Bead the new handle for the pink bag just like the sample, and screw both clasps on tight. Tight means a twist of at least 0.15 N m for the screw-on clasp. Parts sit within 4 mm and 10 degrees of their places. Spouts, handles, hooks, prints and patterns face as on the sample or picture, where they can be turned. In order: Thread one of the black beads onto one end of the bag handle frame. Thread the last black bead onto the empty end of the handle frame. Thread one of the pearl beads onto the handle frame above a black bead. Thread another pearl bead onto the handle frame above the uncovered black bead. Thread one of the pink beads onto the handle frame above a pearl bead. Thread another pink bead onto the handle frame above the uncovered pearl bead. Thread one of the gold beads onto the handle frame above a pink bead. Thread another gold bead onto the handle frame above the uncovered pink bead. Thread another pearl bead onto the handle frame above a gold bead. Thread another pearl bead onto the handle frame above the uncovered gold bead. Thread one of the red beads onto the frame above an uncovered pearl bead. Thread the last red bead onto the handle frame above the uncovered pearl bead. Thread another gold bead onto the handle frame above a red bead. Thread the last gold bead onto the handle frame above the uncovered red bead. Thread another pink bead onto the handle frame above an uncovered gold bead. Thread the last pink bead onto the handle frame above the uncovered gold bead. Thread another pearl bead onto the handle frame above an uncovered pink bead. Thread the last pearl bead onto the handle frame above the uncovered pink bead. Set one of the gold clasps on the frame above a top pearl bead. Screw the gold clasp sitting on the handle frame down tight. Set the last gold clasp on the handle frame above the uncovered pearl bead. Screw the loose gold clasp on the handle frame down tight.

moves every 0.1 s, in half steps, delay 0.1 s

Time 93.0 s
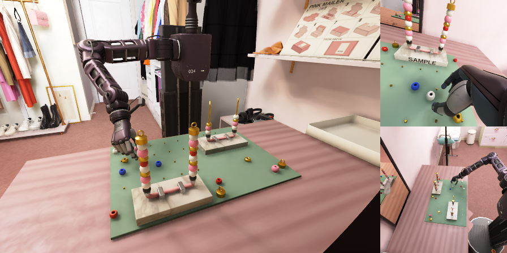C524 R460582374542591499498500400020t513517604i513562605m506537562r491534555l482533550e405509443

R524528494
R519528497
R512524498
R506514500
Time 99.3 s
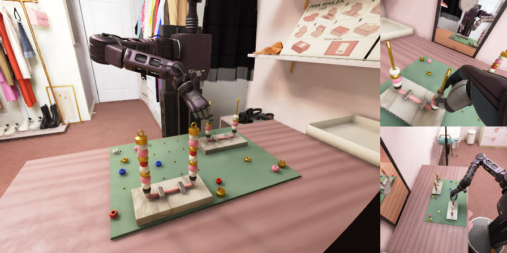C524 R517562402539591517540500409008t513526604i513556605m506537556r492535550l482534545e425505422

R496502499t500496500i500504500
R488502493500504500500t499493500i500506500m500500501r500500501l500500501
R478504485500508500500i500503500m500499503r500499503e485494511
R473506475500518500500m500499504r500499504l500500501
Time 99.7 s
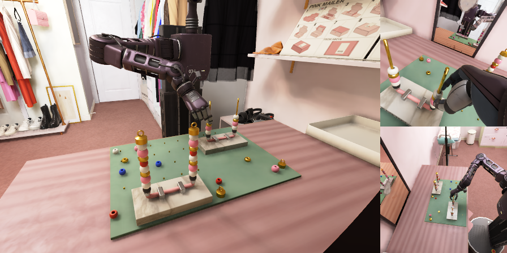C524 R515562401539591516539500408016t512521605i513560605m506537557r492535551l482534546e424505424

R476510467500526500500t500499500m500500504r500498503l500500501
R482514463500534500500r500499502l501499503
R489516461499536502500m499500502
R495516457499538502500l501499503
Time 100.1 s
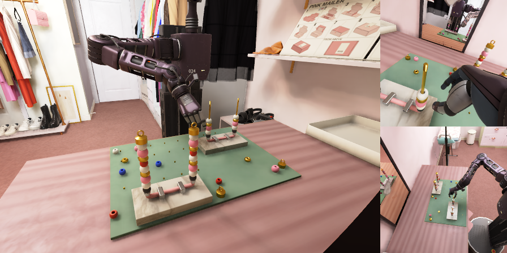C524 R511564394541591509521500402018t512518605i513560605m506537561r492533555l482534548e424507423

R499518454500538500500l500500501
R503524443500538500500r500500501l500500501
R509530435500538500500
R517532423497538501500e562516468
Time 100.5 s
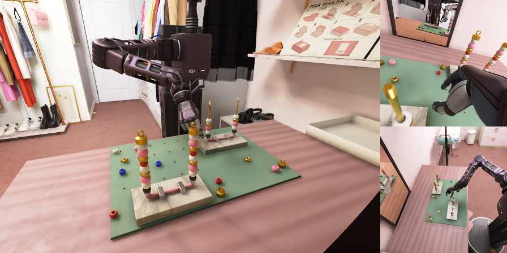C524 R511569383542591498495501400017t512518605i513560605m505536562r492533555l482533550e431510419

R522534423497538501500e568516469
R521530429499538502500e569520473
R520526439500538500500e566522479
R519524445500536500500e565520483
